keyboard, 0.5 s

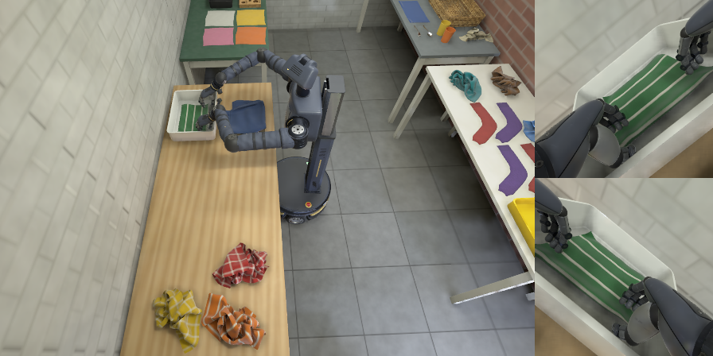R -416 1389 1452, -8 99 -9, -98 -10 -17, 34, tips 15 22 124, 21 71 126, 4 71 125, -13 71 122, -28 74 109. L -408 1389 1258, -9 99 8, 99 10 -8, 34, tips 15 -22 124, 21 -71 125, 4 -71 125, -12 -72 122, -27 -74 109. Base. Camera 1423, -1 85 53, 100 1 0

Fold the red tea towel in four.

R> d4 r38 w1 z7 thumb 0 -4 0 index 0 4 0 middle 0 3 0 ring 0 5 0 little 0 4 0 L> d3 r39 s1 e1 l1 z8 thumb 0 4 0 index 0 -4 0 middle 0 -5 0 ring 0 -4 0 little 0 -4 0
